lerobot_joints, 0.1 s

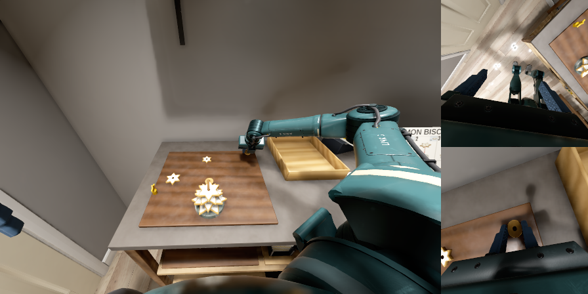R joints 94 70 -115 93 -120 56 73, 526 -479 55, 41 -28 -87, -58 -82 -1, 29. L joints -29 132 48 119 127 -82 54, 356 216 290, 0 0 -100, 0 -100 0, 110. Torso joints 429. Base. Head -32 36. Camera 103 -47 512, 68 -43 -59, -54 -84 0
{"right_j1.pos": 93.8, "right_j2.pos": 69.6, "right_j3.pos": -114.7, "right_j4.pos": 93.3, "right_j5.pos": -120.3, "right_j6.pos": 55.7, "right_j7.pos": 73.3, "right_grip.pos": 27, "left_j1.pos": -28.8, "left_j2.pos": 132.2, "left_j3.pos": 48.3, "left_j4.pos": 119.3, "left_j5.pos": 126.9, "left_j6.pos": -81.7, "left_j7.pos": 54.0, "left_grip.pos": 100, "t1.pos": 429.1, "forward.pos": 0.0, "left.pos": 0.0, "turn_left.pos": 0.0, "pan.pos": -32.4, "tilt.pos": 36.4}

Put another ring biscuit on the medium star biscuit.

{"right_j1.pos": 97.2, "right_j2.pos": 72.5, "right_j3.pos": -112.6, "right_j4.pos": 103.7, "right_j5.pos": -121.1, "right_j6.pos": 62.1, "right_j7.pos": 73.6, "right_grip.pos": 25, "left_j1.pos": -28.8, "left_j2.pos": 132.2, "left_j3.pos": 48.3, "left_j4.pos": 119.3, "left_j5.pos": 126.9, "left_j6.pos": -81.7, "left_j7.pos": 54.0, "left_grip.pos": 100, "t1.pos": 429.1, "forward.pos": 0.0, "left.pos": 0.0, "turn_left.pos": 0.0, "pan.pos": -32.3, "tilt.pos": 36.4}
